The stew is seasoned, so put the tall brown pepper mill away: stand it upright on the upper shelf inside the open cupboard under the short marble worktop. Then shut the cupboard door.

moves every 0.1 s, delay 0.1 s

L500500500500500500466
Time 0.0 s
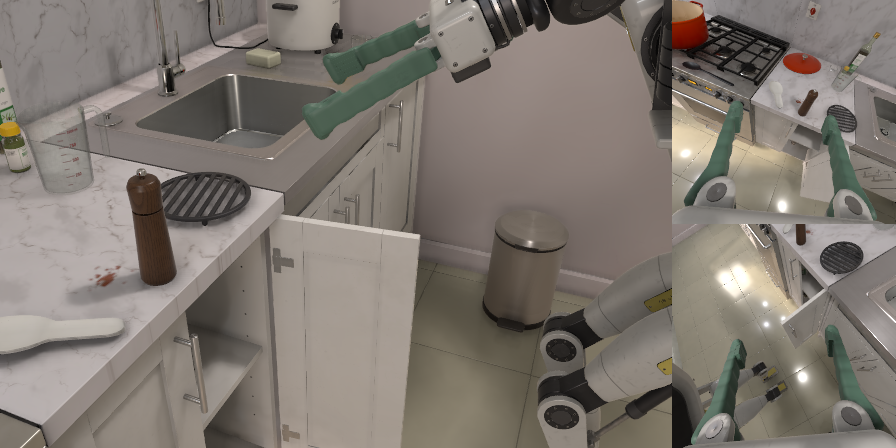C531 R564571539456573448430507571124e618513650 L498553404414550513512495599124e602543339

L496504503500501500500
L491509508499502499500e495494501
L484516514499503498500e488491503
L478522520498504497500e478494503
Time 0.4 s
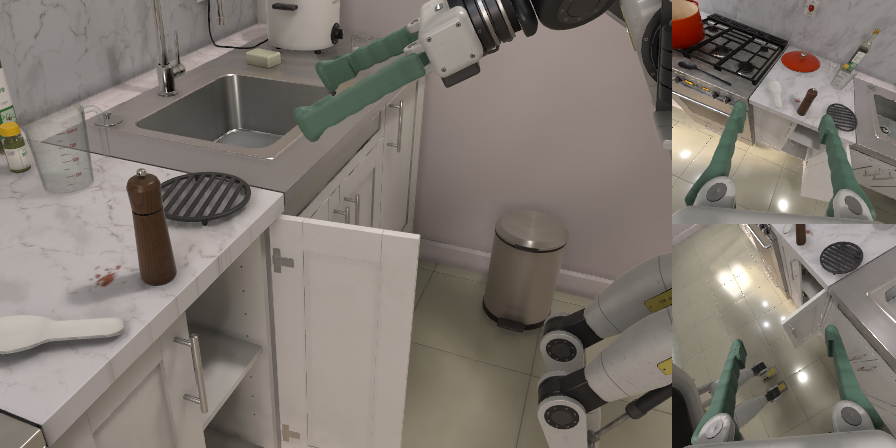C531 R564570538456573448430507571124e618513650 L495556406415551515514496599108e600542340

L474527524498505497500e466504506
L470530526498506497500
L469533527498506497500
L470533528498506497500
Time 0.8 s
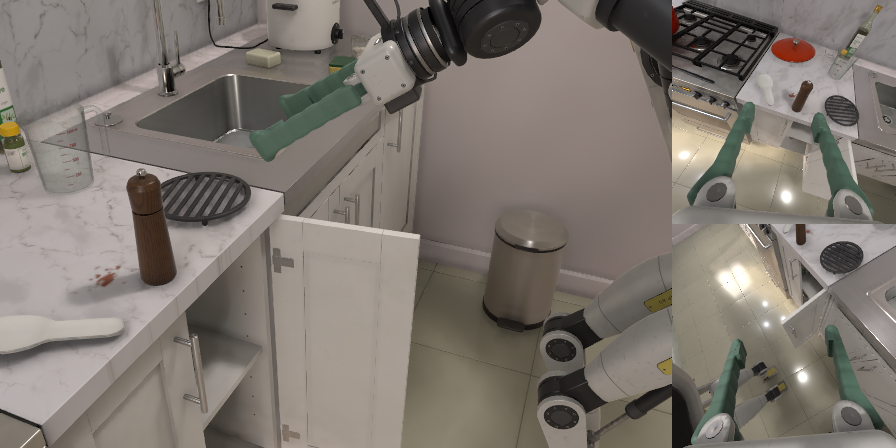C531 R564571539456573448430507571124e618513650 L483568417419556520522498597090e586543342

L471535528498505498500
L471535527498504498500
L472536526499503498500
L473537526499502499500e472522516
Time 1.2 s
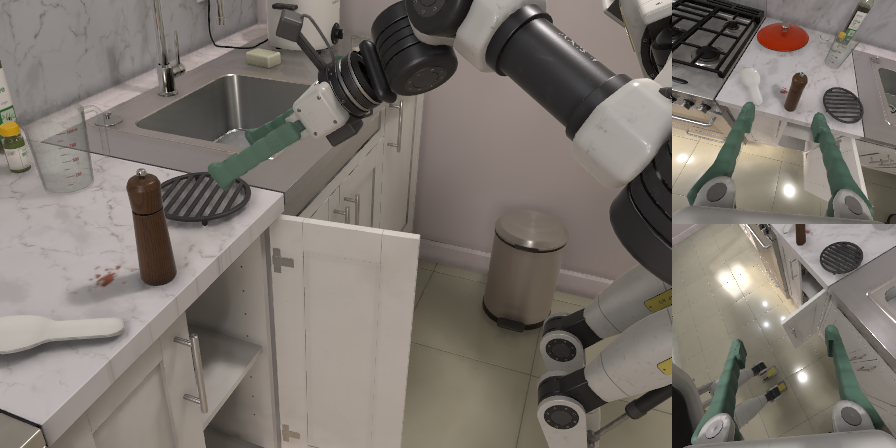C531 R564570539456573448430507571124e618513650 L470584429423560524529499596090e568553349

L473538525499502500500e476520517
L472536524499502500500
L473535521
L474531517500501500500
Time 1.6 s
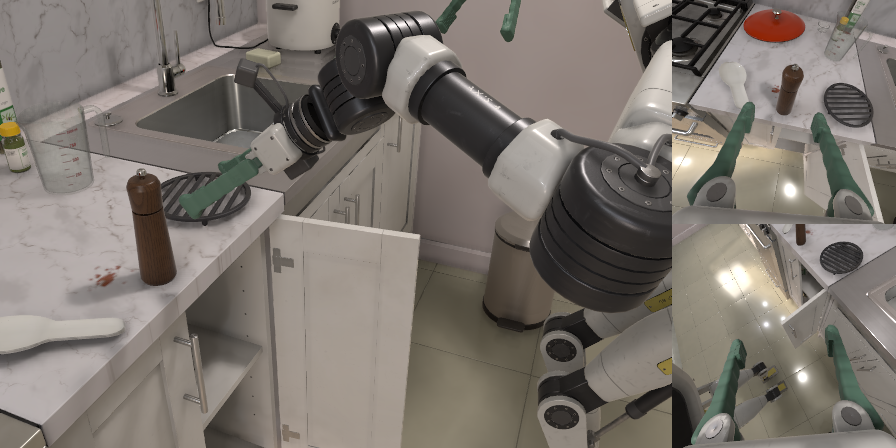C531 R564570539456573448430507571124e618513650 L458600440425561526533500595090e556563357

L477526513
L480521509
L484515506
L488511505
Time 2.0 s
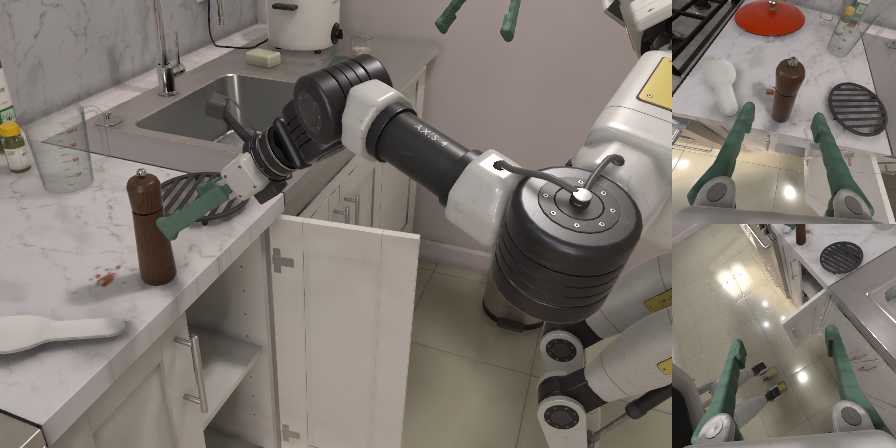C531 R564571539456573448430507571124e618513650 L448612445426561526533500594090e550572364

L493507503500500500500
L497502501
hold
hold
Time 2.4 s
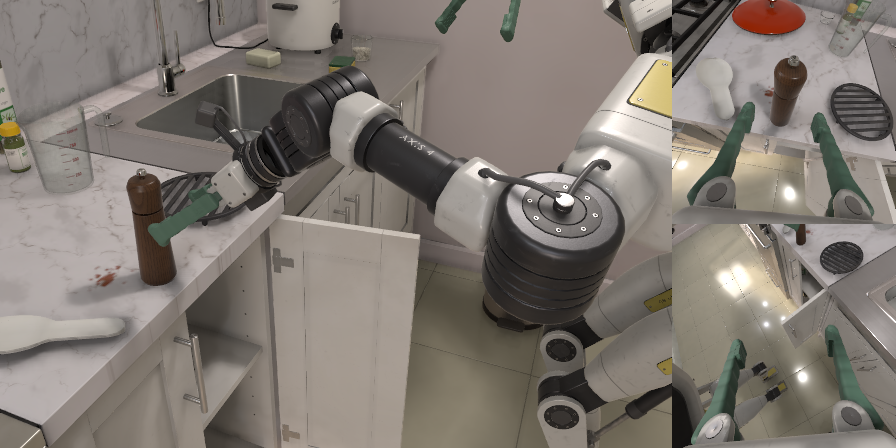C531 R564571539456573448430507571124e618513650 L445614447426562526533500594090e548574367

L499500500
L493503502
L487506505
L481508508
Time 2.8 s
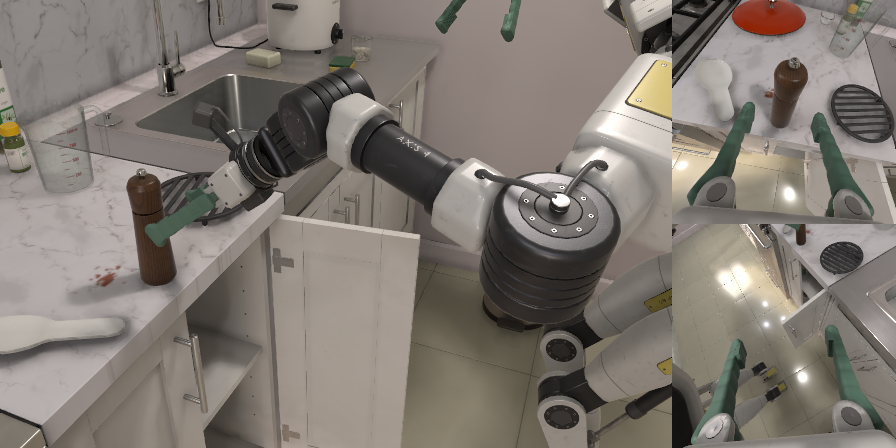C531 R564570538456573448430507571124e618513650 L443615447426562526533500594090e548575367

L478510510
L479509509
L481507507
L486506505500500501500
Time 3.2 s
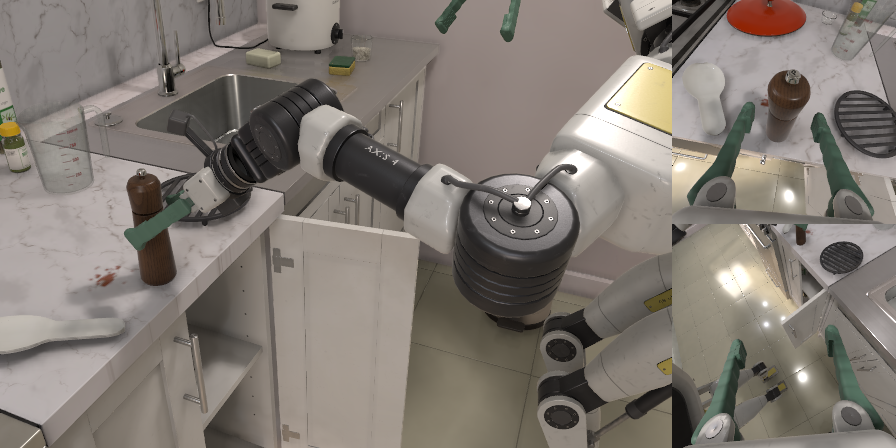C531 R564571539456573448430507571124e618513650 L434619451426562526533500594090e543578374

L490505504
hold
hold
L500500500
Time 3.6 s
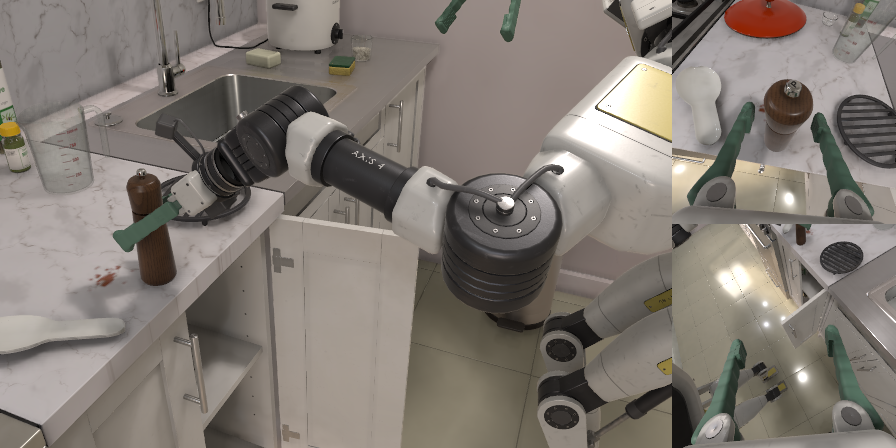C531 R564571539456573448430507571124e618513650 L430620452425561526533500594090e541580377

L500500500500500500460
L500500500500500500460
L500500500500500500460
L500500500500500500460
L500500500500500500460
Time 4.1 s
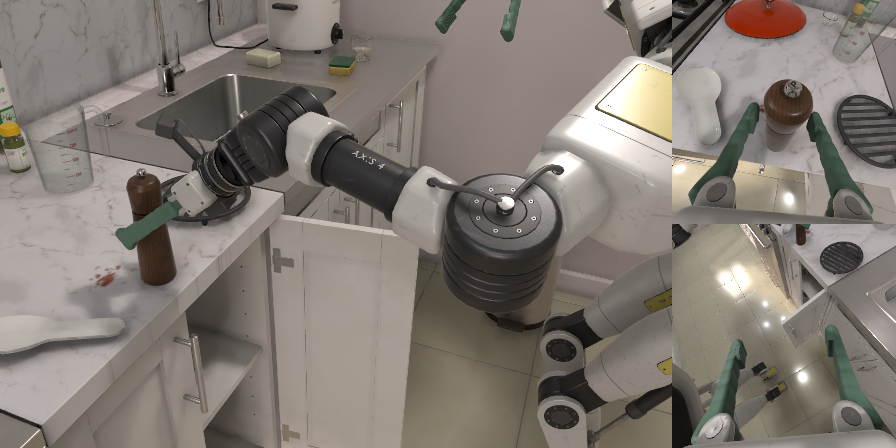C531 R564571539456573448430507571124e618513650 L430620452425561526533500594070e541580377

L500500500500500500460
L500500500500500500490
L500500500500500500490
L500500500500500500490
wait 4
L503491499
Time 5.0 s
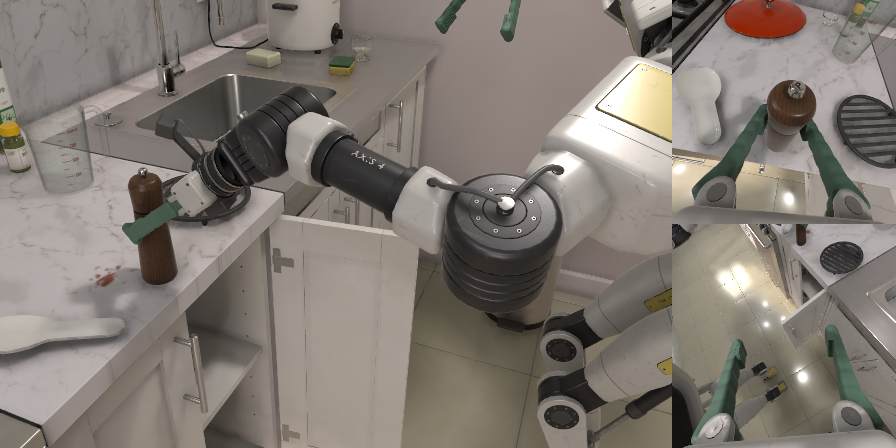C531 R564571539456573448430507571124e618513650 L430620452425561526533500594045e541580377

L506482498
L514475496500501500500
L524475494
L535481491500503500500
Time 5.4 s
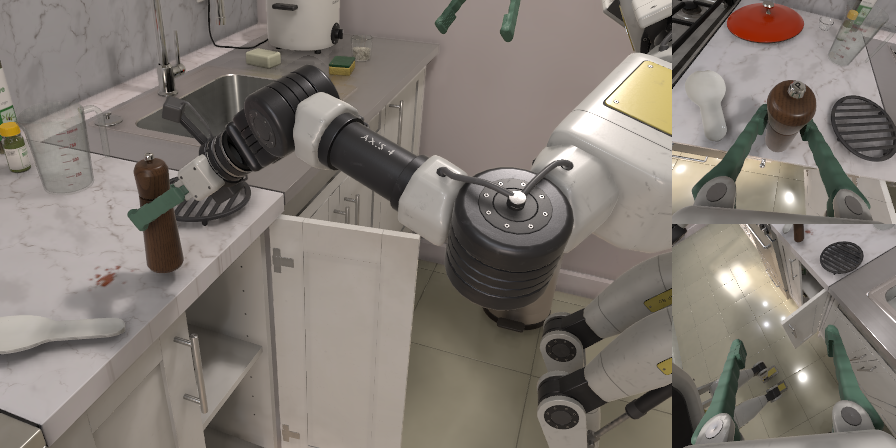C531 R564571539456573448430507571124e618513650 L435613451425561527534500594045e541577375

L544492490500504500500
L549502490501505499500
L548510492501505499500
L540524498500504499500
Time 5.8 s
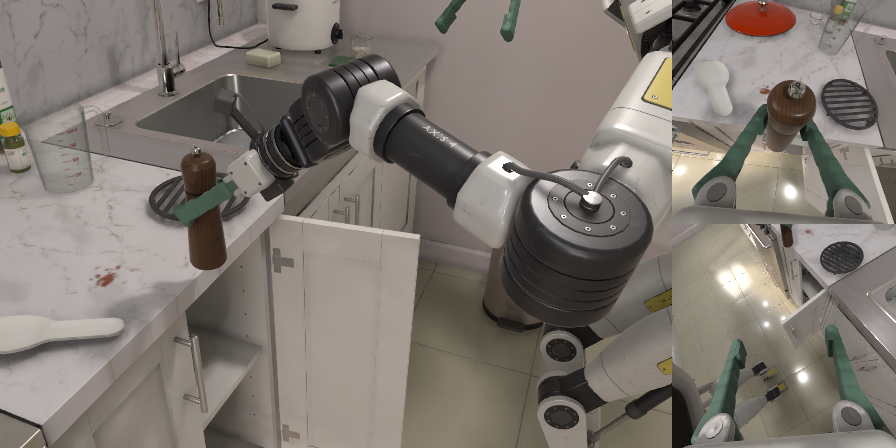C531 R564571539456573448430507571124e618513650 L454610447427561531539500592045e551572363

L530537503500503500500e519498487
L517546507500502500500e511506494
L508548509
L504550511
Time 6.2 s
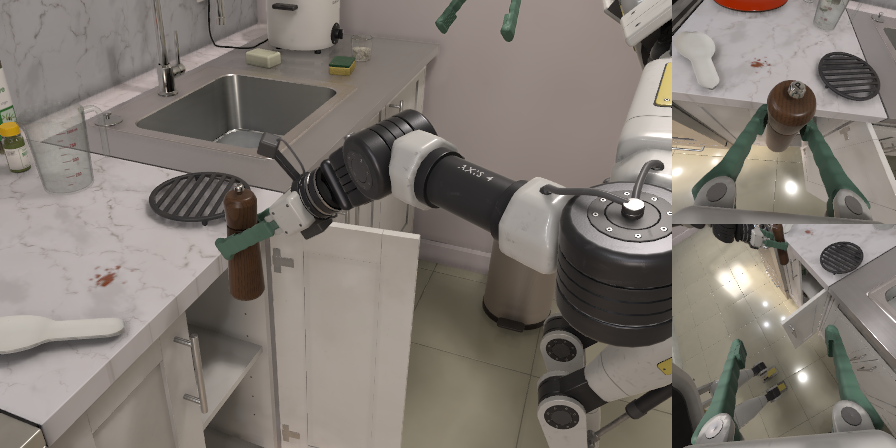C531 R564570539456573448430507571124e618513650 L465627448428561534542500591045e560571356

L503550511500501500500
L503549512
L503549511
L503550511
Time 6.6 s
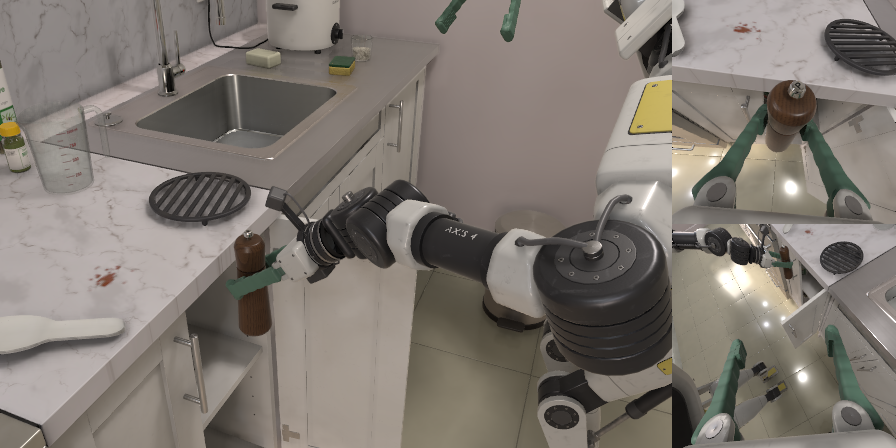C531 R564570538456573448430507571124e618513650 L466649454429561535544500590045e560582360

L502549511500501500500
L502549512e499527516
L503547511
L503542510
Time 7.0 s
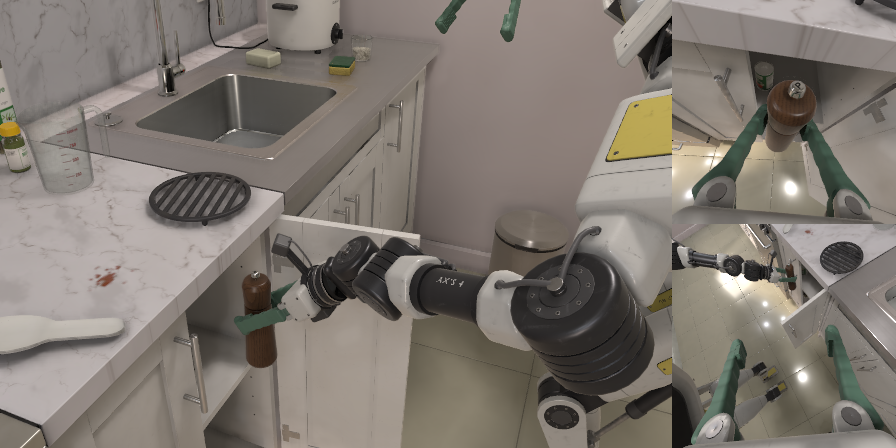C531 R564571538456573448430507571124e618513650 L467671458429561535544500590045e560595366

L502537509
L502532508
L502525506
L502519504500501500500
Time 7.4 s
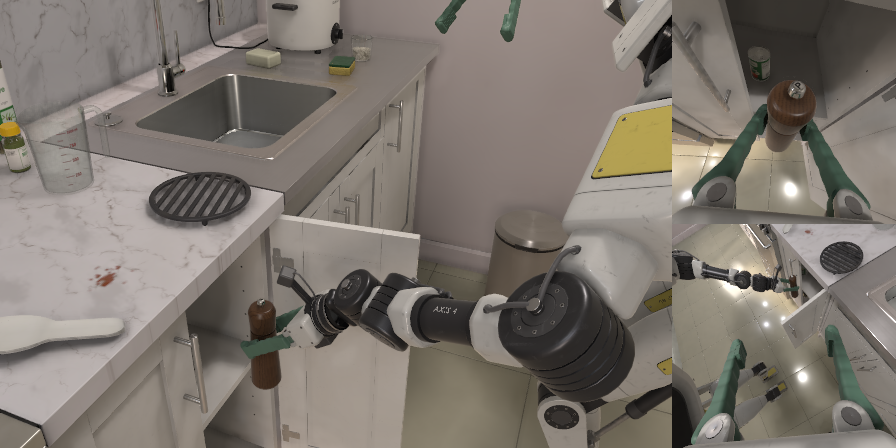C531 R564570539456573448430507571124e618513650 L468687462429561535544500590045e561606374

L501514504
L500507502
hold
hold
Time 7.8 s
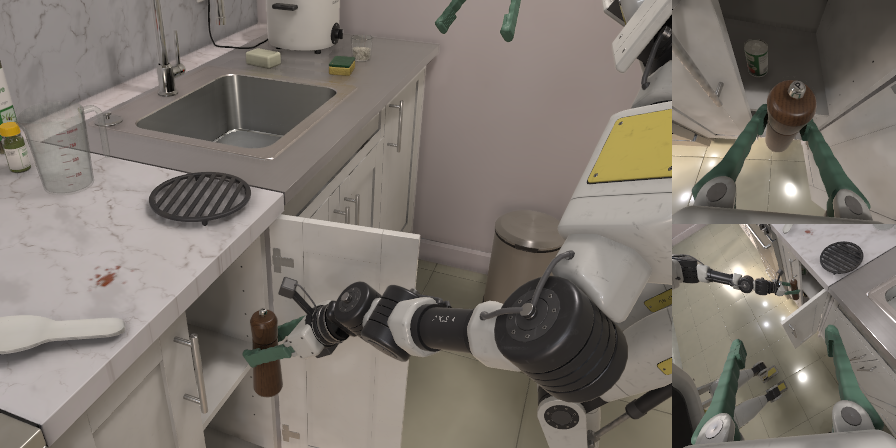C531 R564571539456573448430507571124e618513650 L468692463429561536545500589045e561609377

hold
R500501500 L500500500
R500506500e500504500 L501506499e502507499
R506510480495495499500e511489494 L502515499e505519499
R507521480494495497500e523474488 L502522500e506527500
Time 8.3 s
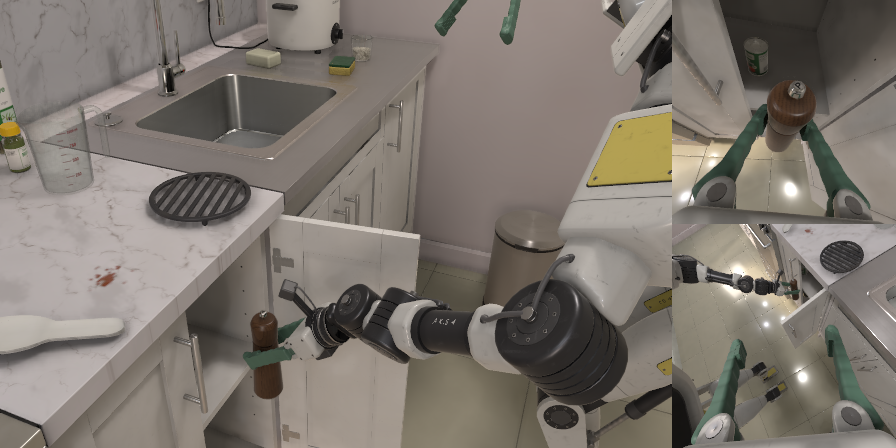C531 R564573537457573447429508570124e618514650 L469694463430562536545500589045e561610377

R496529510502502498500e529476488 L500522500e505528502
R492528521504504500500e518497495 L500521499e505526501
R495522511501502499500e504513500 L499517501e504523500
R498514503500501499500e499514500 L498509502e502518499
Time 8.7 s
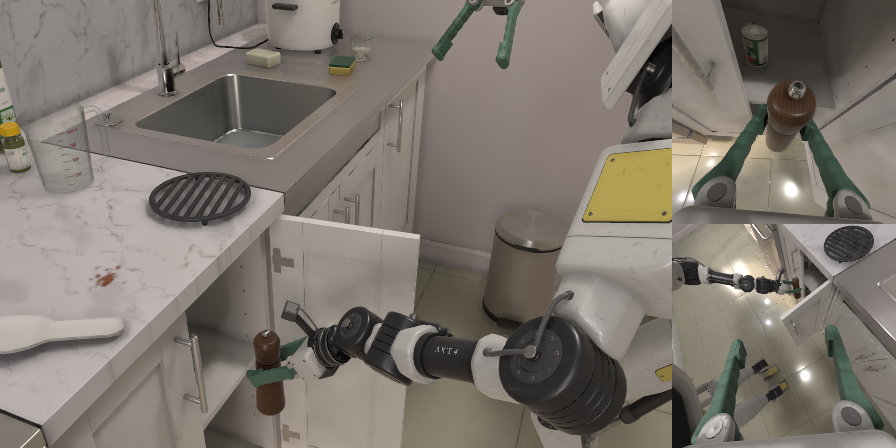C531 R564584538458574447429510570124e627507646 L469704463430561536545500589045e564622377

L498502500e502509499
Le501502500
hold
L501501501
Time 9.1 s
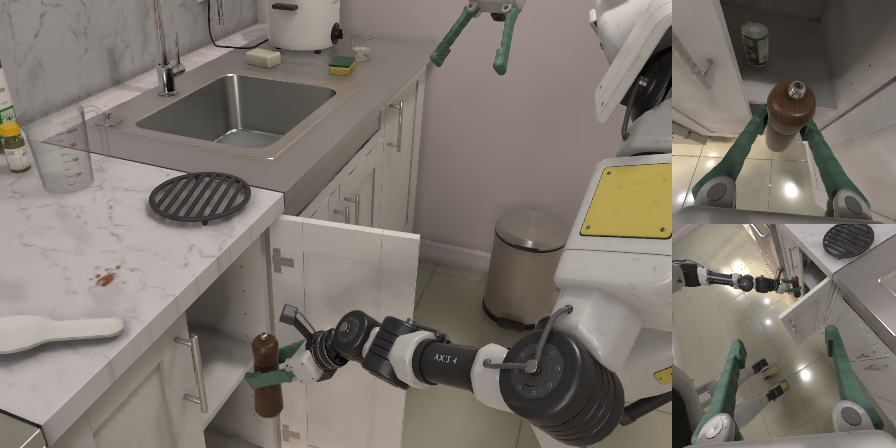C531 R563586538458574448430510571124e627511646 L468705463430561536545500589045e565627377

hold
L497500503
L490501508
L482503515
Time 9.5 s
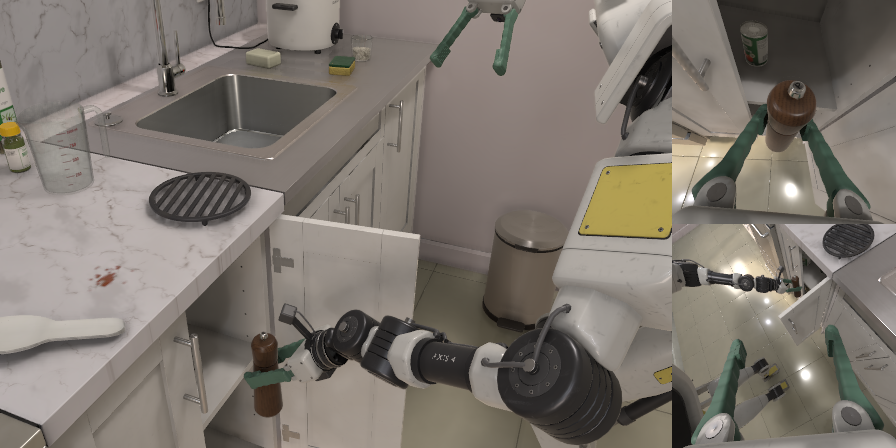C531 R563586539458574448430510571124e627511646 L467706464430561536545500589045e564627378

L475504521
L469505527
L463506531
L461506532
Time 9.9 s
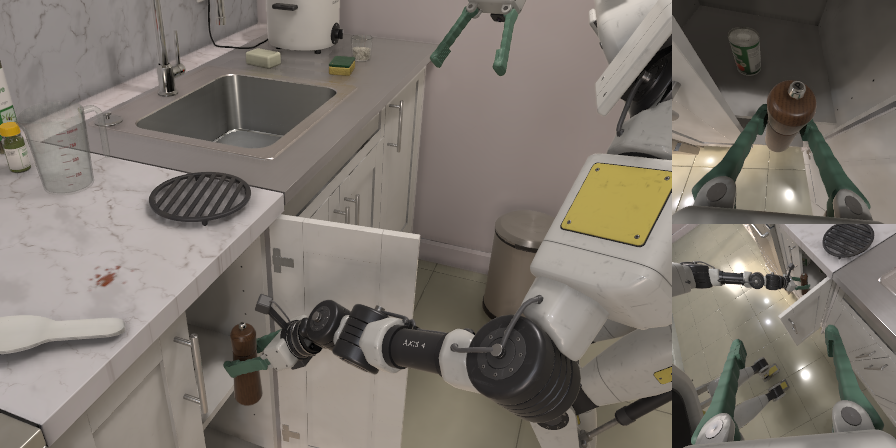C531 R563586539458574448430510571124e627511646 L455708474430561536545500589045e558632389

L462505532
L465505530
L470505526
L475506520
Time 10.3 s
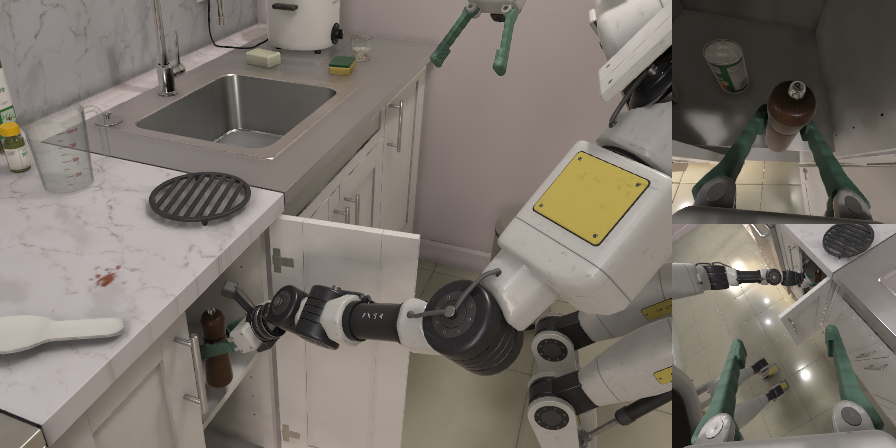C531 R563586539458574448430510571124e627511646 L439711488430561536546499589045e548634410

L481509514
L486512509
L491513506
L494509503
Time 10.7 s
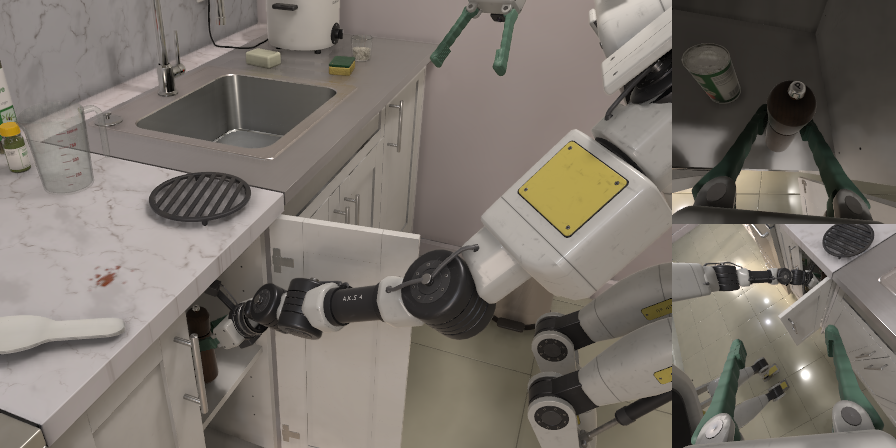C531 R563586539458574448430510571124e627511646 L431715494430561536545499589045e542633426

hold
hold
hold
hold
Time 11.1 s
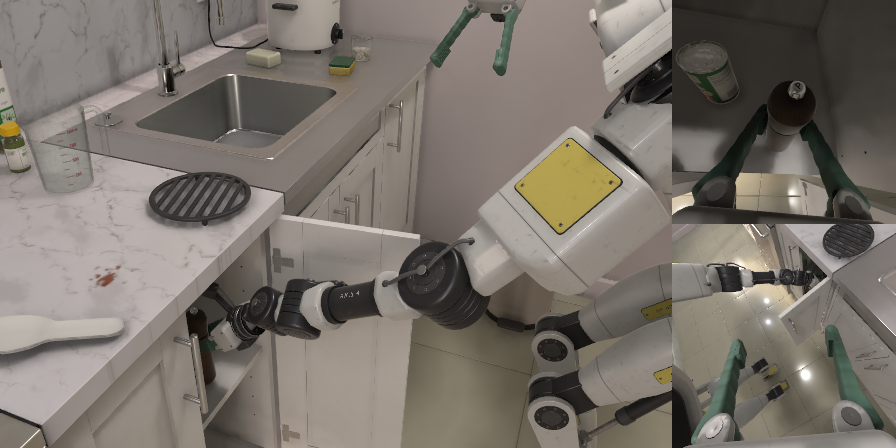C531 R563586539458574448430510571124e627511646 L430717495430561536545500589045e541632430

L500501500
L500503500
L500504500
L500504500
L501505500
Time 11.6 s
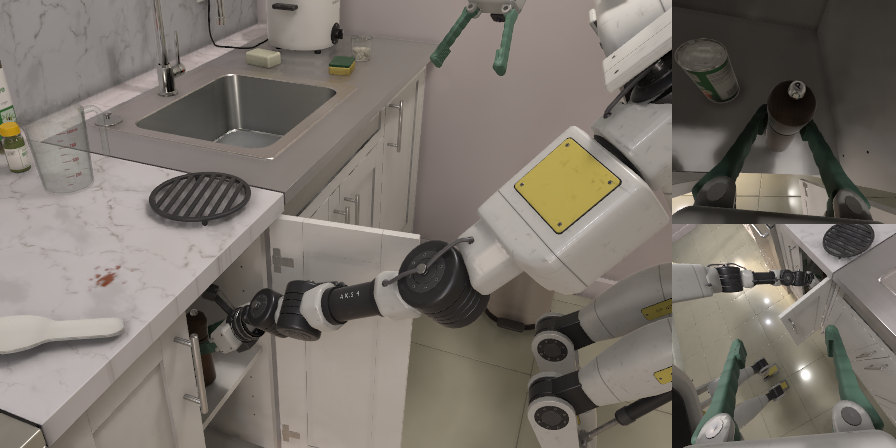C531 R563586539458574448430510571124e627511646 L430718494429561536545500589045e541632432

L501507500
L500500500
L501500499
hold
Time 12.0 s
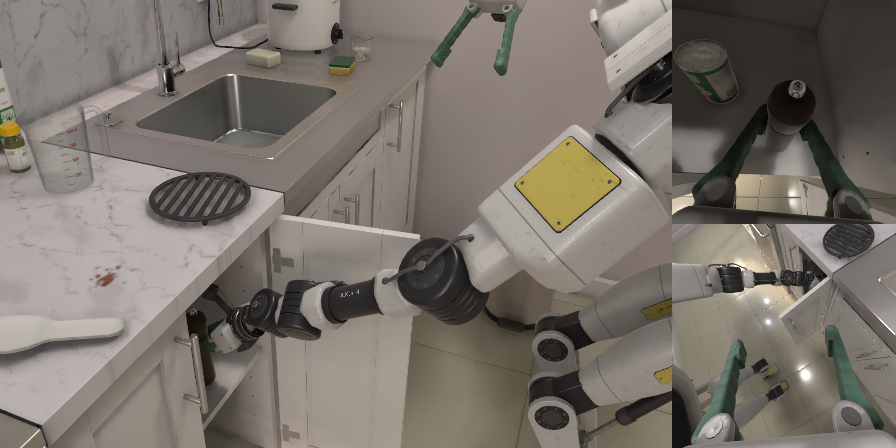C531 R563586539458574448430510571124e627511646 L430718495429561536545500589045e541632432

hold
hold
hold
L501501501500500500535
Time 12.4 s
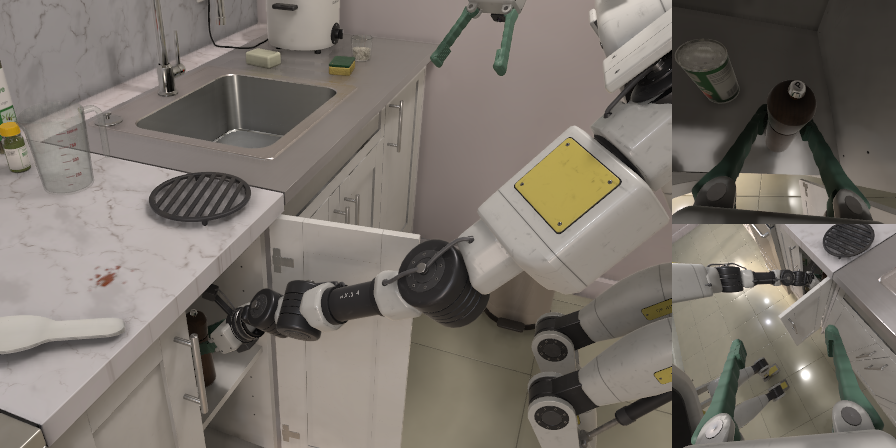C531 R563586539458574448430510571124e627511646 L430718494429561536545500589045e541632432

hold
hold
hold
hold
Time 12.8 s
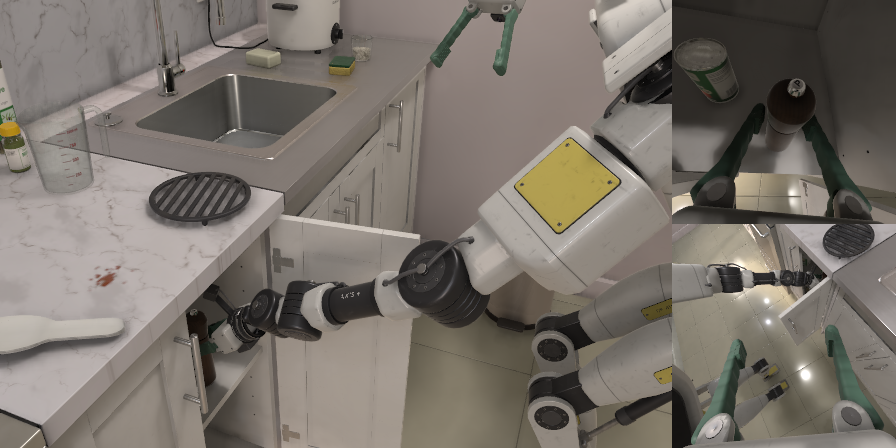C531 R563586539458574448430510571124e627511646 L430718495429561536545500589066e541632432

hold
L501499499
L507498496
L515498492
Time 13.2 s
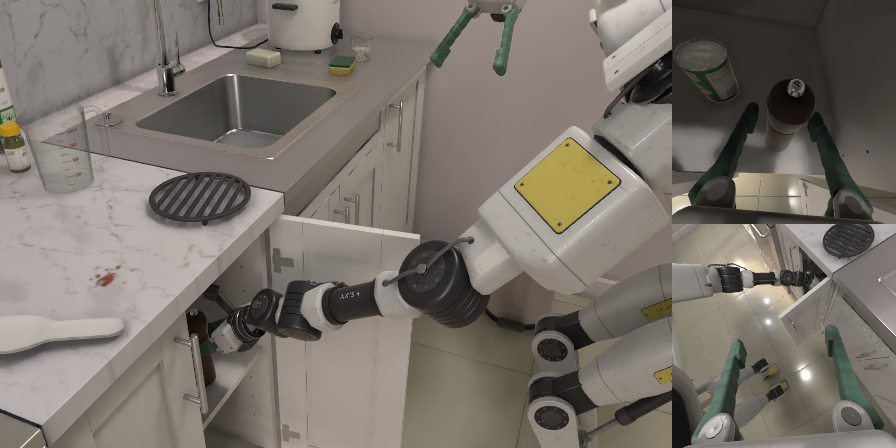C531 R563586539458574448430510571124e627511646 L430718495429561536545500589080e541632431

L522498488
L526497487
L527497486500500500500
L527497486
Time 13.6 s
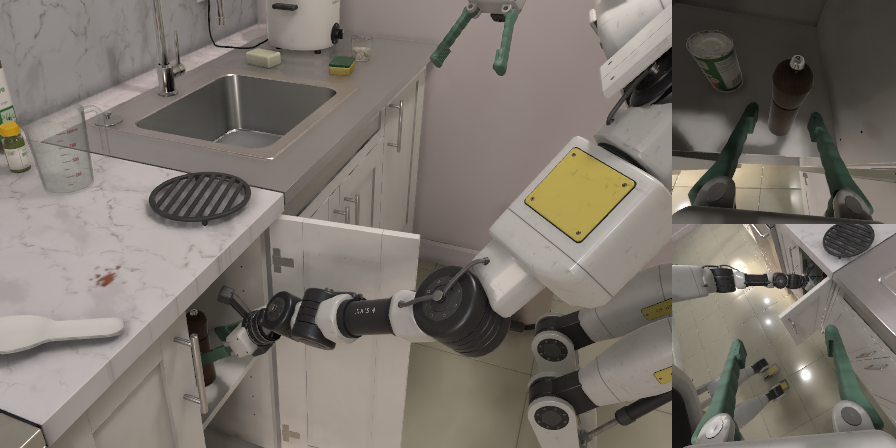C531 R563586539458574447430510571124e627511646 L439717490429561536545500589080e547635418

L524498488
L518498491
L509499495
L503500498
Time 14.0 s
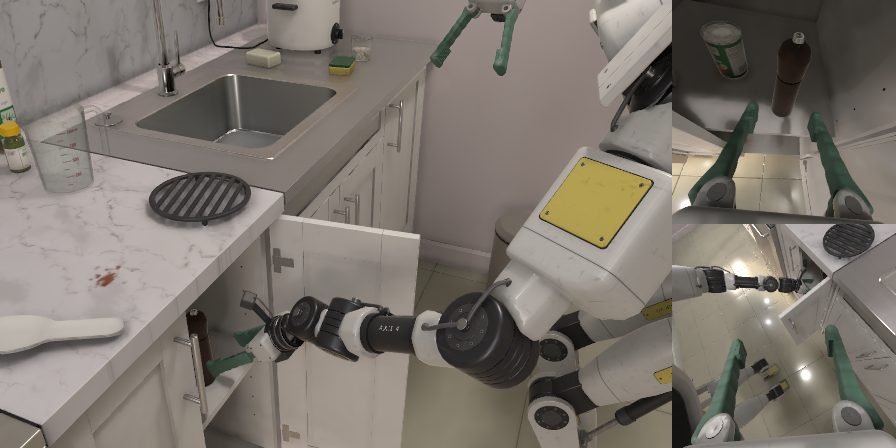C531 R563586539458574447430510571124e627511646 L449715485429561535545500589080e552636405

hold
hold
L509500498500500500460
L520500496501499501460
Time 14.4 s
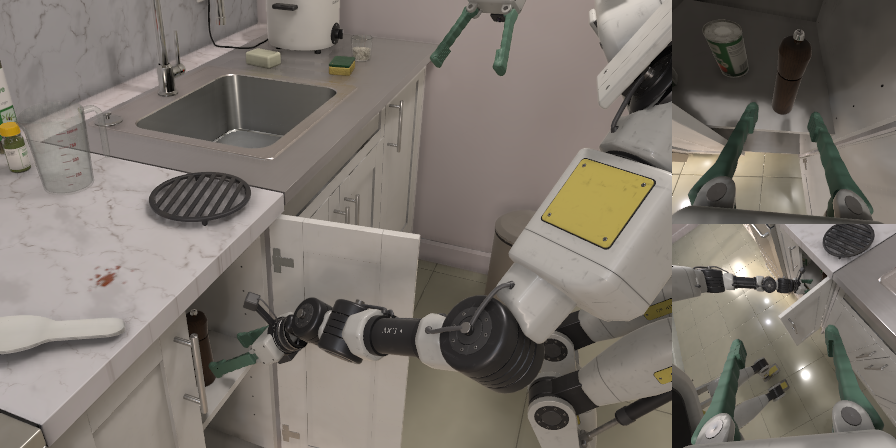C531 R563586539458574448430510571124e627511646 L450715484429561536545500589080e553636404

L531501494501498502460
L539501493501498502460
L547502494502498502460
L551503496503497503460
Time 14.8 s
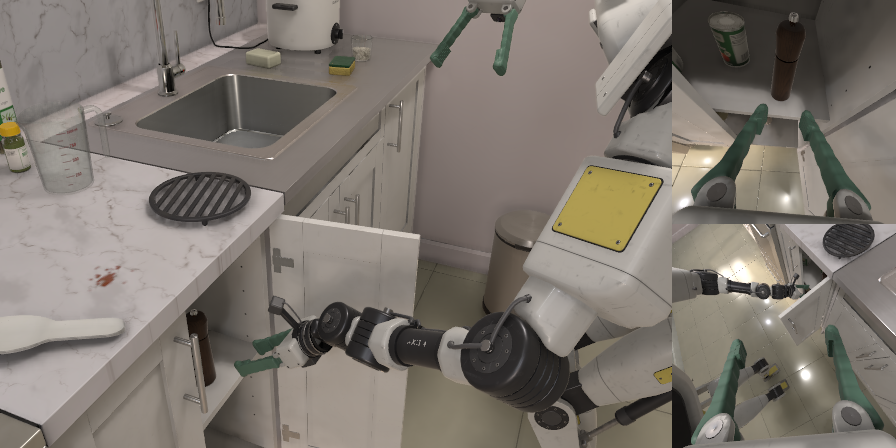C531 R563586539458574447430510571124e627511646 L463716482428560535543500590044e560638397

L553505499503497503471
L553506501503496503500
L553507502503496504500
L554506503503496504500
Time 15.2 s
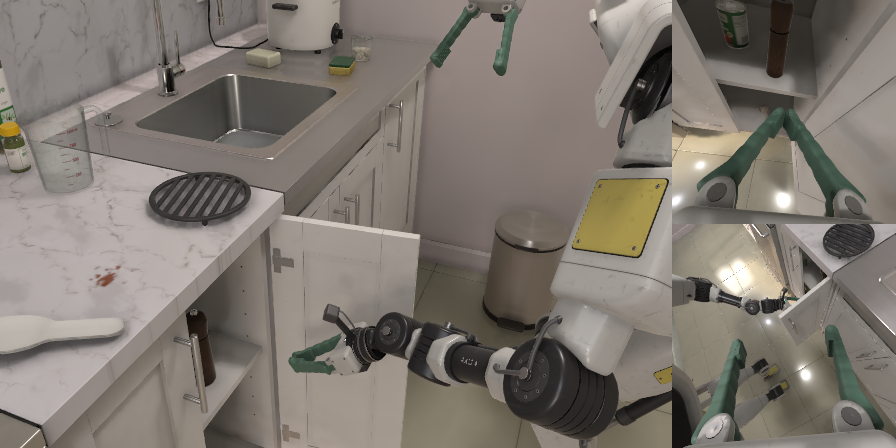C531 R563586539458574447430510571124e627511646 L486717481424556534539497592000e573642390

L554506503502496504500
L553507503502496504500
L553507503503496504500
L553506503503496504500
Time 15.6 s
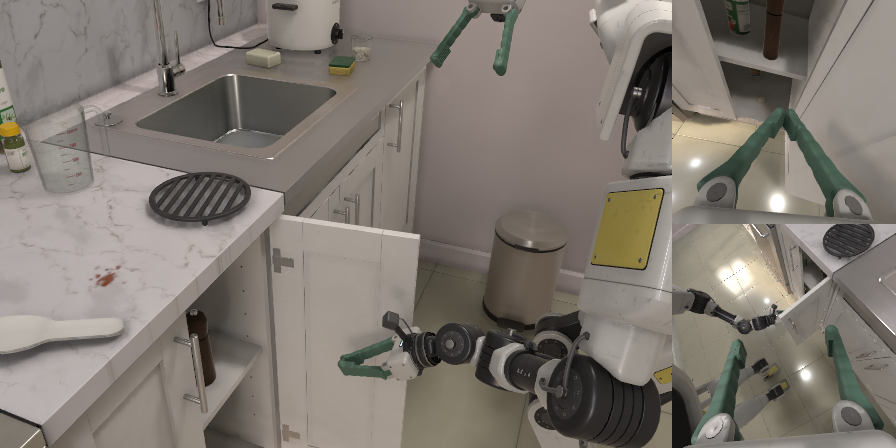C531 R563586539458574447430510571124e627511646 L510720482420551531534496594000e588648391

L553506503502496504500
L552506504502496503500
L551506510503496503500
L546505517502496503500
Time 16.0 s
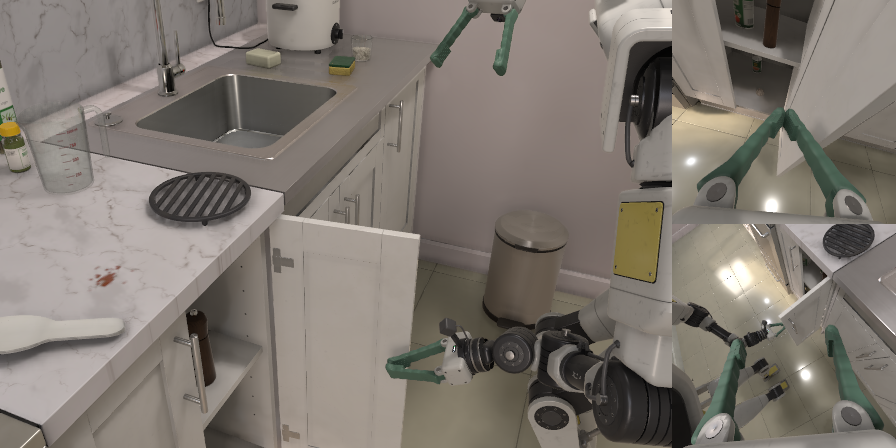C531 R563586539458574448430510571124e627511646 L533723483416546529529493595000e605653396

L537504528501498502500
L526502537501499501500
L517501542
L509501544e507509542
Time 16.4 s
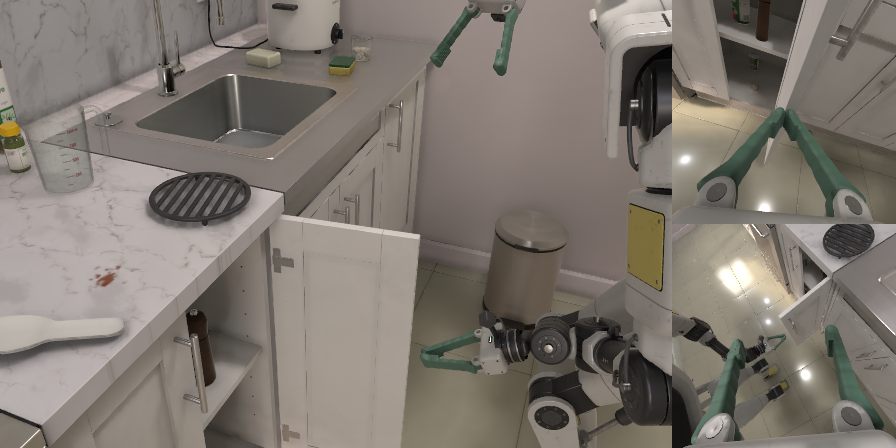C531 R563586539458574448430510571124e627511646 L550724494413542527526491596000e618658409

L493500538e495507535
L478500529
L467500519
L464500510
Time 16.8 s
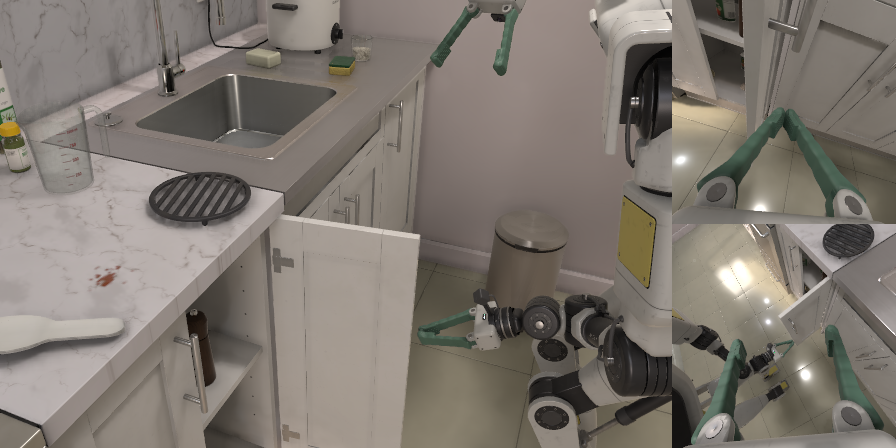C531 R563586539458574448430510571124e627511646 L548725511413542527525491596000e617661425

L469500497
L476500486499500499500
L482500478
L486500475500499499500
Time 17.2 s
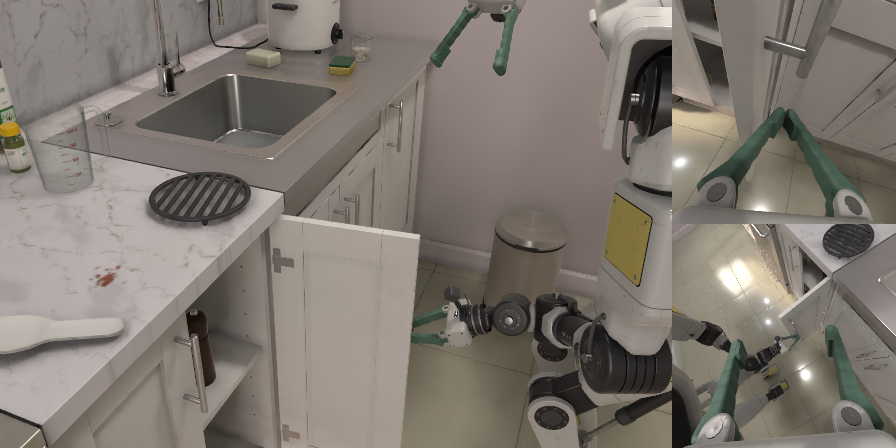C531 R563586539458574448430510571124e627511646 L534725510413543526525492596000e610661424

L486501472
L485500471499499499500
L482500469
L479500466499499499500e484491471
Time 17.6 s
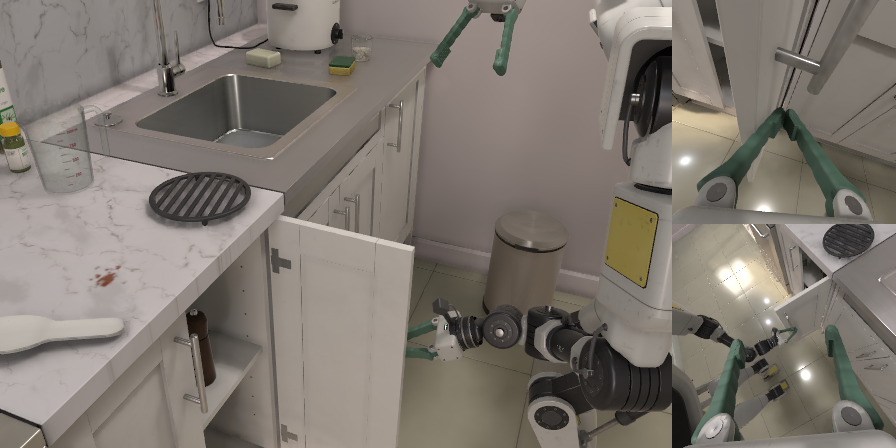C531 R563586539458574448430510571124e627511646 L527725499414544525524492597000e606660414

L475500463499499499500
L473500464499499499500
L470501464499499499500
L470500467499499499500
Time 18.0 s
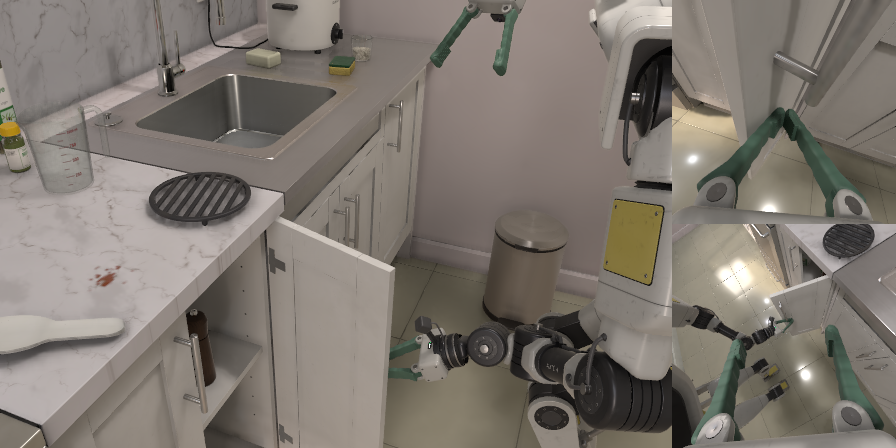C531 R563586539458574448430510571124e627511646 L517725483414546523522493597000e599655402

L467500469499499498500
L465500472499499498500
L462500474499499499500
L462500478499499499500
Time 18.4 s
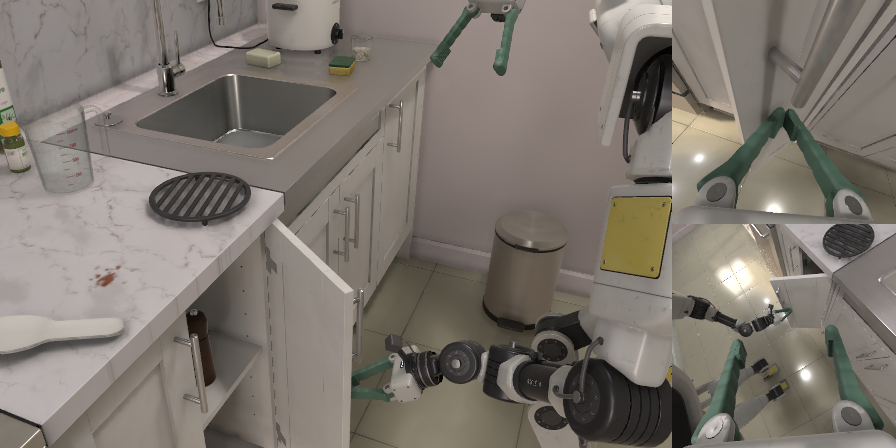C531 R563586539458574448430510571124e627511646 L502725469415548521521494598000e592650393

L460500481499499498500
L458500484499498498500
L456500487
L457500491499499498500
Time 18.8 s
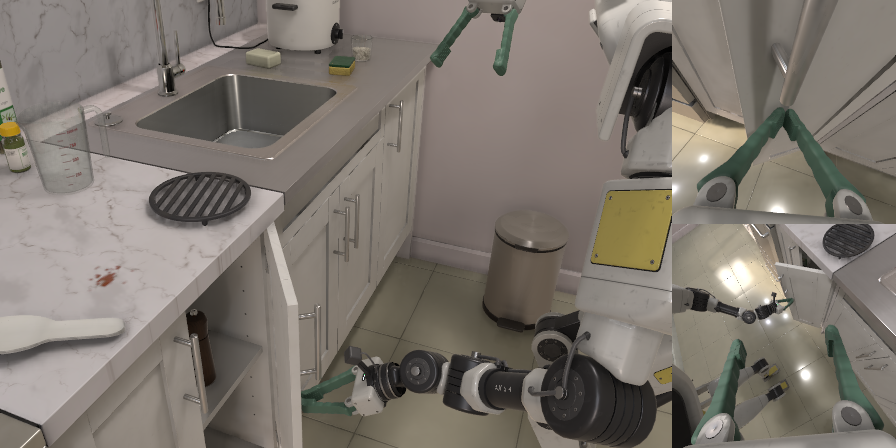C531 R563586539458574448430510571124e627511646 L484725461415550518519495598000e583646390

L460500494
L463500497499499499500
L467500501
L470499503
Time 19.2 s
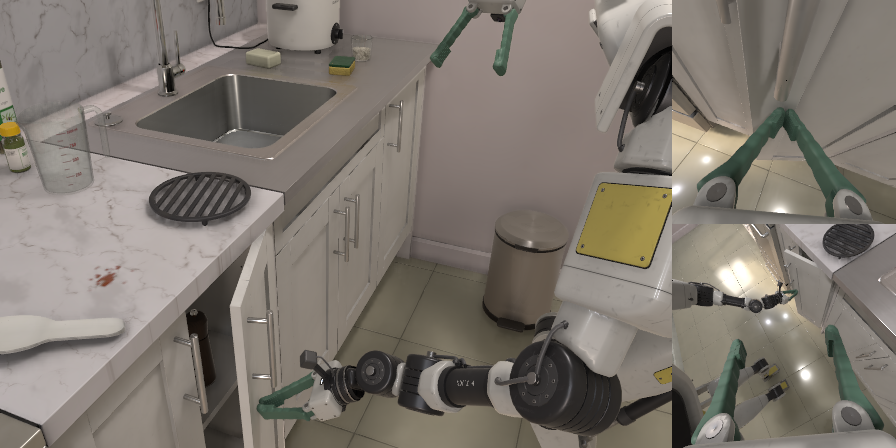C531 R563586539458574448430510571124e627511646 L466725458416551517517496598000e574645395

L473500503500500499500
L474500504
L479500503
L485500503
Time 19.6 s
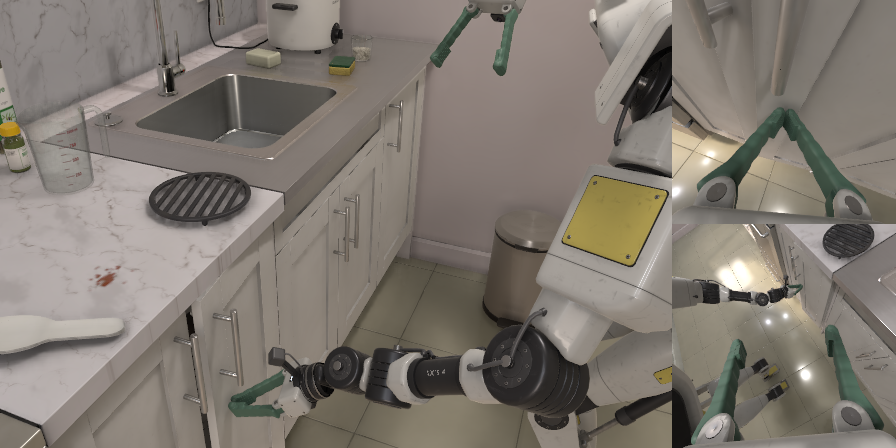C531 R563586539458574448430510571124e627511646 L454725459416552516517496598000e566644402

L492500501
hold
L501500500
hold
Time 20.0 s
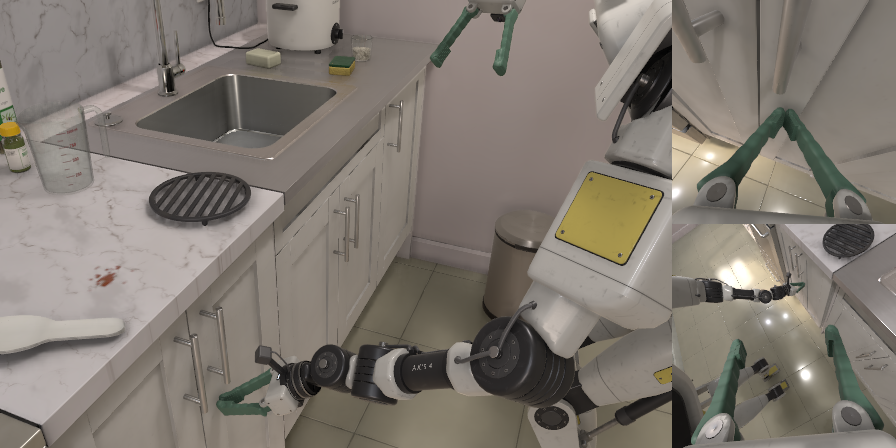C531 R563586539458574448430510571124e627511646 L450725460416552517517496598000e564644404

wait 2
L507501498
L516501495500500500540
L524503492500500500540
L528504491500500500540
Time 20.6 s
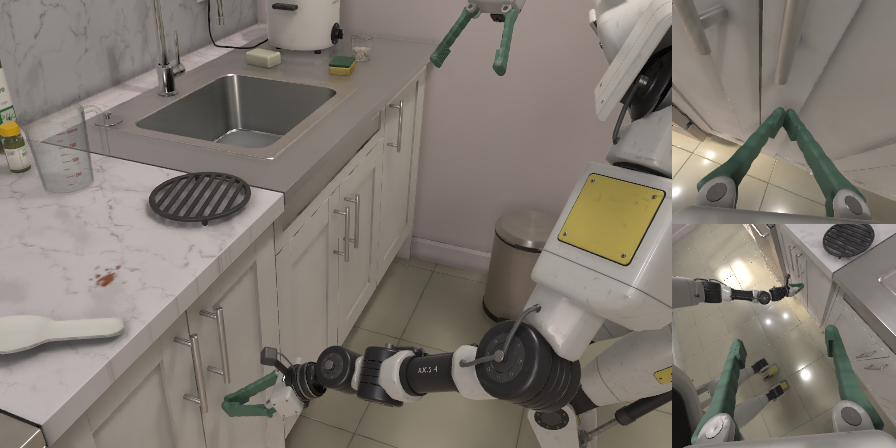C531 R563586539458574447430510571124e627511646 L453725459416552516517496598000e566644402

L530507491500500500540
L529508492500500501540
L526507493500500501540
L521505494500500500539
